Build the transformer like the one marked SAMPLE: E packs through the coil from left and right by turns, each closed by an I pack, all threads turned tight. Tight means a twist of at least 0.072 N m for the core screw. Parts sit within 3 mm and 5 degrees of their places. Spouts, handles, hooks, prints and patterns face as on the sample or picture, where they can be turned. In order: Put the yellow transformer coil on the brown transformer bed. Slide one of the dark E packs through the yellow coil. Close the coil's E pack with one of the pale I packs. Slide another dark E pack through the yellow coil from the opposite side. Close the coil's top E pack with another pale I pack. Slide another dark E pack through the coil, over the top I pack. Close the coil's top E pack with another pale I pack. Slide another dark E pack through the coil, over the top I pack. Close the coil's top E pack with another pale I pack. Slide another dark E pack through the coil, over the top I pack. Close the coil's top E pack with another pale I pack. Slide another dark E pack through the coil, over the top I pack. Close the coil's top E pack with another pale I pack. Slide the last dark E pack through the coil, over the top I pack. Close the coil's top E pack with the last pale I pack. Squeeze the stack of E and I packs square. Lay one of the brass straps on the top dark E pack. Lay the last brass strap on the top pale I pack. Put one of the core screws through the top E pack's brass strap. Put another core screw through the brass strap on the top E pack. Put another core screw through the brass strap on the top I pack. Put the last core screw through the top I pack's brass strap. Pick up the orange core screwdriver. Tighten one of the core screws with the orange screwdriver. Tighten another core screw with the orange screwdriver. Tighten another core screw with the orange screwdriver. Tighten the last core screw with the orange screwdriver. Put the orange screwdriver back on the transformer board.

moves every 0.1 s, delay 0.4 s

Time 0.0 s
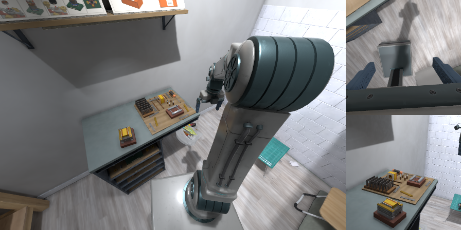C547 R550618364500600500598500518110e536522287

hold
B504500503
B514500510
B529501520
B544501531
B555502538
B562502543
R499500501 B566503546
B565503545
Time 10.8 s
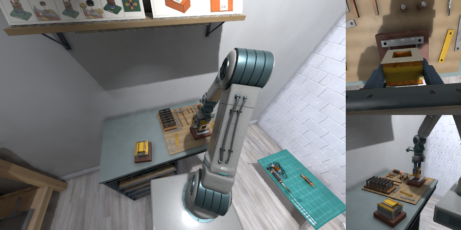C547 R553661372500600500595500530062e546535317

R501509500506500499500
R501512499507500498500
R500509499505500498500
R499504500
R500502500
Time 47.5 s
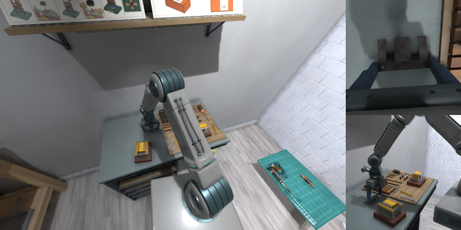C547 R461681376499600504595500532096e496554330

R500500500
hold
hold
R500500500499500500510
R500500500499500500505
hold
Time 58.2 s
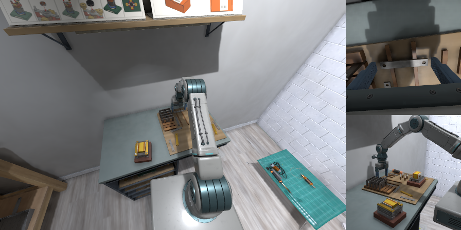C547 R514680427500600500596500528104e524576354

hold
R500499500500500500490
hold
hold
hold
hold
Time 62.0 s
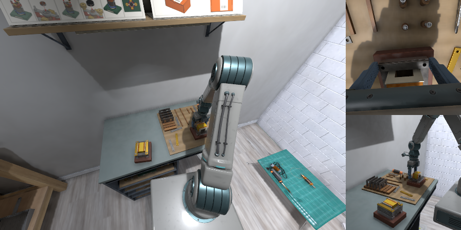C547 R550671380500600500595500530096e544543328

hold
R500500500
hold
hold
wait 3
R498491500500500500504
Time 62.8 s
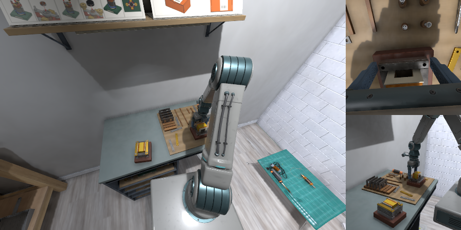C547 R550671380500600500595500530104e544543329

R494483501
R477483505502500501500
R459490510503500501500
R446496513504499501500
R444498514504499501500
R444498513504499501500
R444499513504499501500
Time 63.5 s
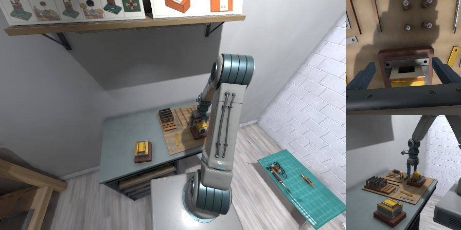C547 R544666382499600501595501530108e540540326

R443499513504499501500
R444499513504500502500
R448499512504500502500
R454499511
R464499508503499501500
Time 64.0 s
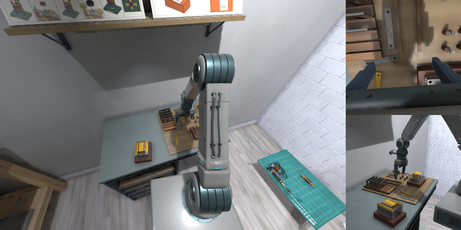C547 R519665388498600507595500531108e529541327

R475499506
R488499503
R496500501
hold
hold
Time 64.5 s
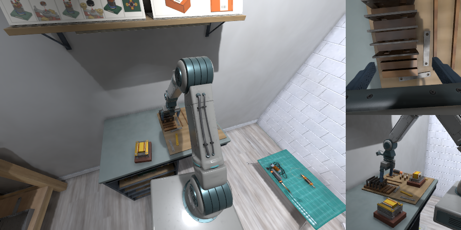C547 R494665393496599514595500532108e515544328

hold
R501505500
R502511500
R501514500
R501513500
R500507500
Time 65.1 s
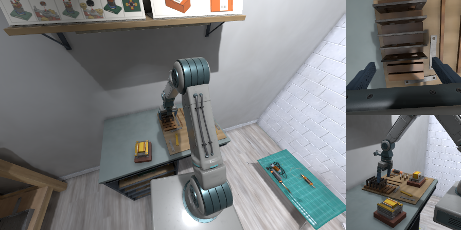C547 R492665394495599514595500532108e514545329

hold
R500500500
hold
hold
R500500500500500500486
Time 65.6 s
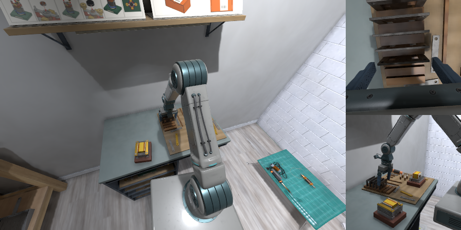C547 R492670394495599514595500532108e514547331

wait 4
R500494500500500500497
R500488500
R500480500
R498477499
R488481493497500499500
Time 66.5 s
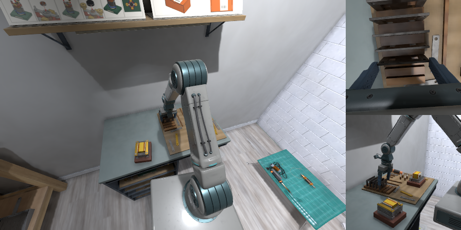C547 R492670394495599514595500532096e514547331

R475490487493500498500
R461499480490500497500
R453505475488500496500
R450507472487500495500e473516506
R451509473487500496500
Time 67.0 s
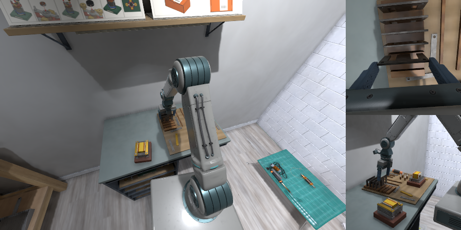C547 R489661392496599511595500532096e514543327

R461514478490500497500
R472520485493500498500
R484524496498500500500
R492525506502500501500
R496523515506500502500
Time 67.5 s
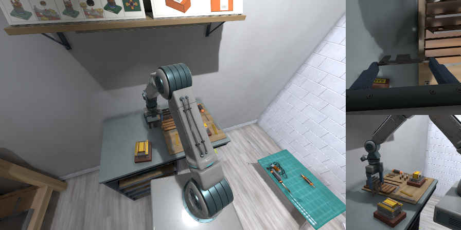C547 R466664380503600491595500532096e502549329

R495520519508500503500
R494524518508500503500
R495525514507500503508
R498522508505500502507
R499516504
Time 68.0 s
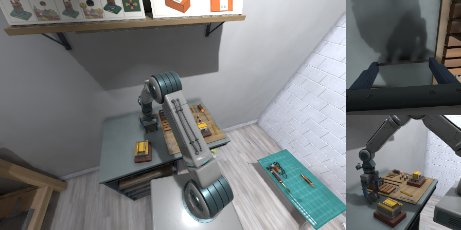C547 R459676382503600493595500532096e494559334

R500509502
hold
hold
hold
hold
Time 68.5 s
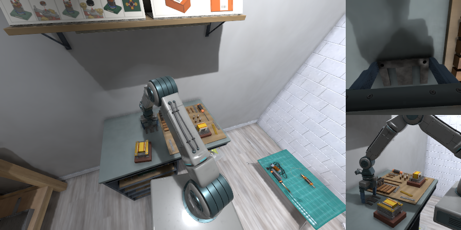C547 R457685387500600500595500532096e492564336

hold
R500500500500500500510
R500500500500500500505
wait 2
R501500497
R503500492
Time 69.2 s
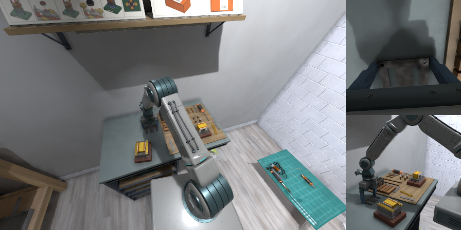C547 R457686387500600500595500532106e492564337

R504500488
R504500488
R503500491
hold
hold
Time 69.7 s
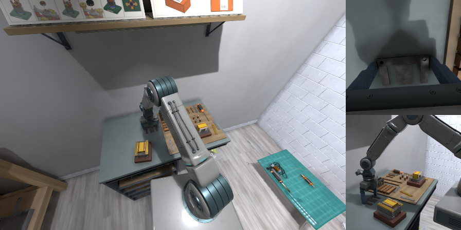C547 R458686385500600500595500532101e492564336

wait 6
R499500500500500500493
hold
R500500500
hold
hold
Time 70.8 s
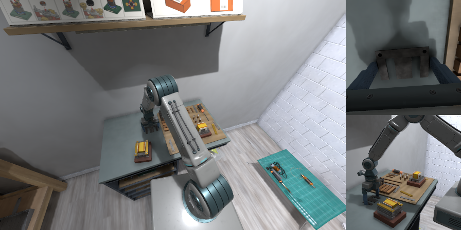C547 R459686382500600500595500532101e492562335

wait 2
R500491500
R503481501
R517475502
R534477502
R548482503
R553487503
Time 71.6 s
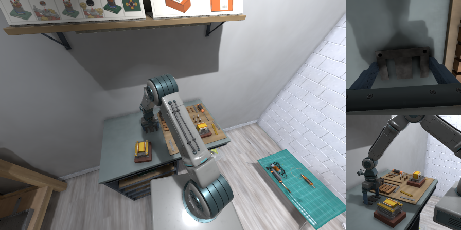C547 R459684382500600500595500532096e492561334

R556491503
R556492504500501500500
R556492504
R556492504
R556491504
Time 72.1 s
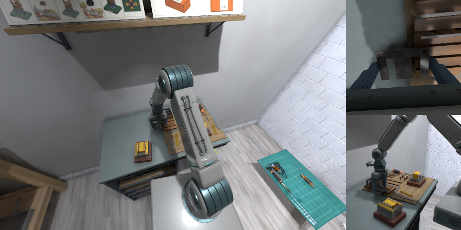C547 R478675383500600500595500532096e504552332

R556491503
R555491503
R555492503
R555492504500501499500
R555492504
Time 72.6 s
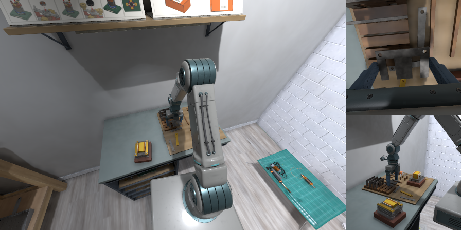C547 R507671385500600500595500531096e520546331

R553491504
R550493503
R537500501
R523508499
R510510497
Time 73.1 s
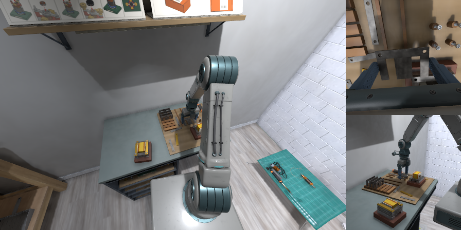C547 R534667387500600500595500530096e535543330

R505507495
hold
hold
hold
R500501499
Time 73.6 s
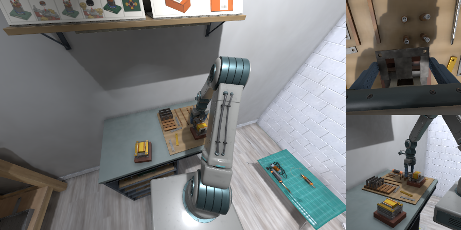C547 R548669386500600500595500530096e544544330

hold
R500501499
hold
hold
hold
R500499500
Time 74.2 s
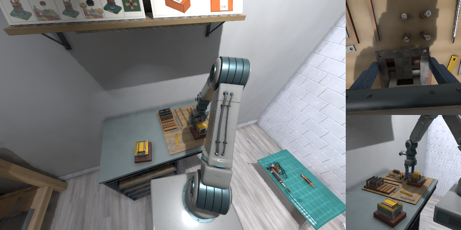C547 R548670386501600500595499530096e544544330

R500498500
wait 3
R500500500
hold
R500501499
hold
R500500500
hold
hold
R500499499
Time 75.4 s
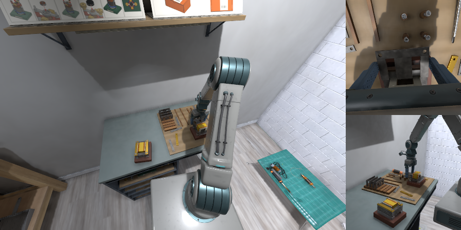C547 R548670386501600500595499530096e544544330

R500498499
hold
hold
hold
R500500500
hold
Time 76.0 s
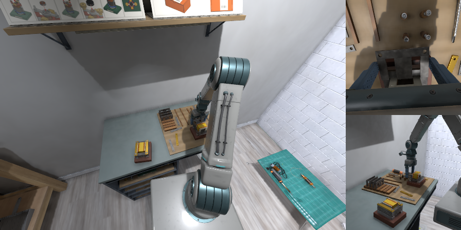C547 R548669386501600500595499530096e544544330

hold
R500500500
hold
hold
hold
R500499500
hold
R500498500
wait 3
R502500494
R504500488
R506500482
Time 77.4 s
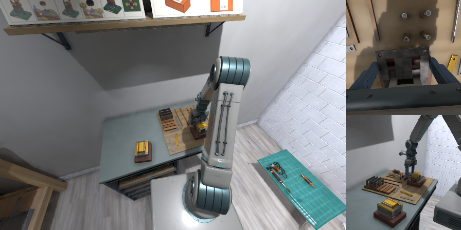C547 R548669386501600500595499530096e544544330

R507501480500500500497
R506501481
R505501484
R503501488
R503502492
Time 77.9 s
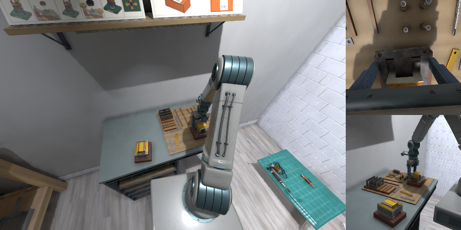C547 R550670381501600500595499530096e544542328

hold
hold
R500500499
hold
hold
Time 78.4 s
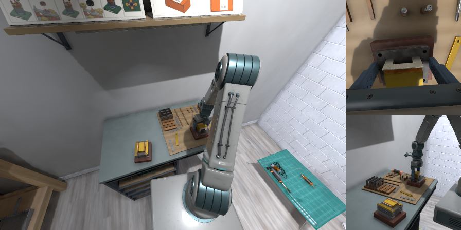C547 R552670374501600500595500531096e546540325

hold
R500500500500500500508
hold
hold
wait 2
R500489500
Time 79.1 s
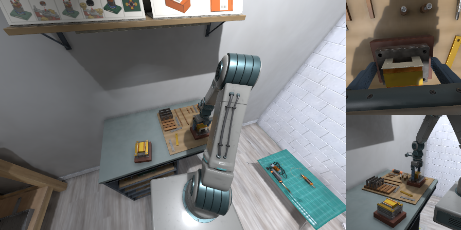C547 R552670374500600500595500530104e546540325

R499477500
R494463501
R486459501500499500500
R469474503500497500500
R453496504500496500500
R444513505499496500500
R443518505500496500500
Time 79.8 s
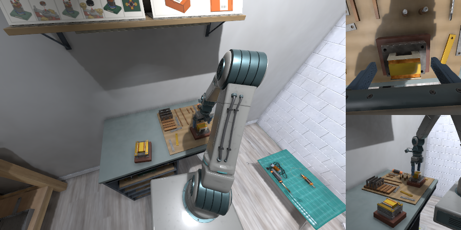C547 R551660374500600500595500530104e545536319

R444520504500496501500
R446521504500496501500
R453525503500497500500
R462529502500497500500
R478527501
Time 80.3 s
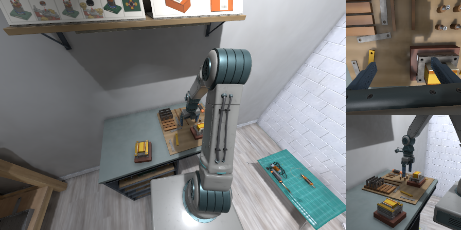C547 R524662376500600500593500537104e532536321

R492522501
R500512500
hold
hold
R501500500
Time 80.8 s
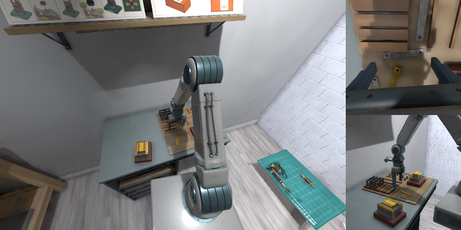C547 R508674377500600500591500541104e523544330

hold
hold
R501500500
hold
hold
hold
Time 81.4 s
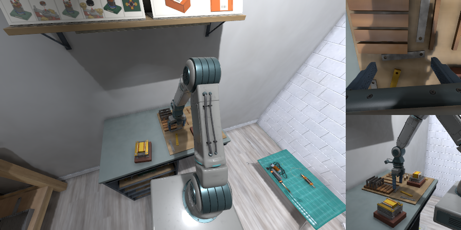C547 R509676377500600500591500541104e523545331

R500506500
R500512500500499500500
R500515500
R500514500
R500512499
R500510500
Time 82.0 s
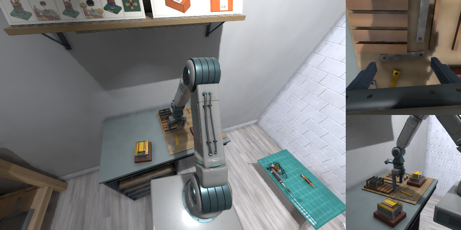C547 R509678377500600500591500541104e523546332

R500506500
R500503500
hold
hold
hold
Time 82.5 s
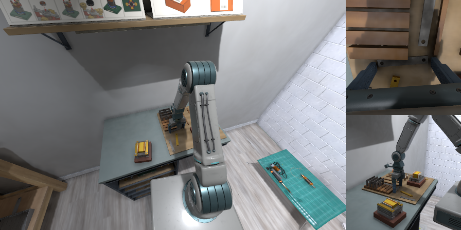C547 R509683377500600500591500542104e522549335

hold
hold
R499500500
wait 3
R500500500500500500490
hold
hold
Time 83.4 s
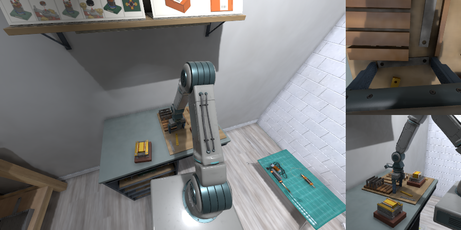C547 R509684377500600500591500542104e522550336

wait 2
R500491500
R500480500
R500466500
R500456500500500500497
R501449500
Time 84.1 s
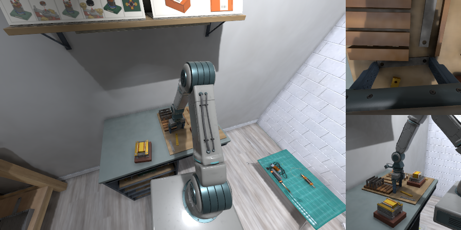C547 R508683377500600500591500542096e522549335

R503447499
R514452496500501500500
R527460492500502500500
R540476487500503500500
R547489485500504500500
